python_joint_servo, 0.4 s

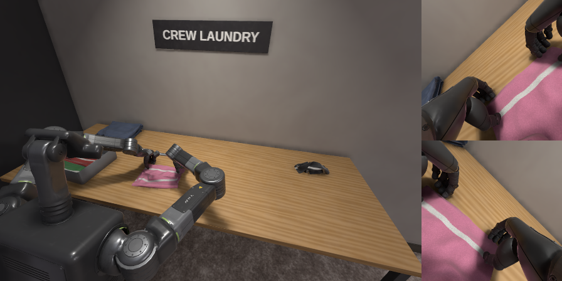R joints 104 24 -96 81 -119 59 -125, 668 -59 16, 4 1 -100, 98 21 4, 30, tips 15 25 124, 21 69 125, 4 69 125, -12 70 121, -27 72 110. L joints 121 27 -122 88 70 -47 70, 656 122 16, 4 -1 -100, -100 7 -4, 36, tips 15 -21 124, 21 -72 125, 4 -73 125, -12 -73 122, -28 -75 109. Torso joints 154. Base. Camera -155 -466 733, 84 22 -50, 27 -96 2
right.servo_j([1.821, 0.416, -1.681, 1.408, -2.070, 1.026, -2.181])
right.gripper.move(0.030)
right.move_thumb(0.015, 0.025, 0.124)
right.move_index(0.021, 0.069, 0.125)
right.move_middle(0.004, 0.069, 0.125)
right.move_ring(-0.012, 0.070, 0.121)
right.move_little(-0.027, 0.072, 0.110)
left.servo_j([2.119, 0.475, -2.132, 1.533, 1.221, -0.826, 1.217])
left.gripper.move(0.036)
left.move_thumb(0.015, -0.021, 0.124)
left.move_index(0.021, -0.072, 0.125)
left.move_middle(0.004, -0.073, 0.125)
left.move_ring(-0.012, -0.073, 0.122)
left.move_little(-0.028, -0.075, 0.109)
torso.move(0.154)
base.move(0.000, 0.000, 0.000)

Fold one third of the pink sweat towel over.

right.servo_j([1.818, 0.422, -1.684, 1.420, -2.080, 1.025, -2.170])
right.gripper.move(0.004)
right.move_thumb(0.017, 0.045, 0.118)
right.move_index(0.021, 0.057, 0.122)
right.move_middle(0.004, 0.062, 0.123)
right.move_ring(-0.012, 0.062, 0.121)
right.move_little(-0.027, 0.064, 0.110)
left.servo_j([2.119, 0.483, -2.137, 1.559, 1.184, -0.826, 1.251])
left.gripper.move(0.032)
left.move_thumb(0.015, -0.024, 0.124)
left.move_index(0.021, -0.069, 0.125)
left.move_middle(0.004, -0.070, 0.125)
left.move_ring(-0.012, -0.066, 0.122)
left.move_little(-0.028, -0.068, 0.109)
